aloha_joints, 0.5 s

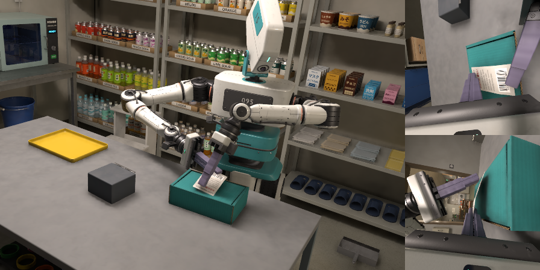R joints 74 55 -92 119 3 -3 -19, 496 0 100, 46 87 -17, -8 -16 -98, 0. L joints 105 17 -97 84 -95 65 -28, 594 -18 104, 44 -25 -86, -88 9 -47, 0. Torso joints 308. Base. Camera 1672 304 718, -89 -28 -37, -34 94 9
[1.833, 0.299, -1.697, 1.474, -1.655, 1.133, -0.484, 0.00, 1.285, 0.964, -1.608, 2.076, 0.053, -0.055, -0.325, 0.00, 0.308, 0.000, 0.000, 0.000]

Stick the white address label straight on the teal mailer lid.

[1.819, 0.301, -1.737, 1.487, -1.672, 1.089, -0.464, 0.00, 1.225, 0.959, -1.572, 2.060, 0.033, -0.042, -0.333, 0.15, 0.308, 0.000, 0.000, -0.001]
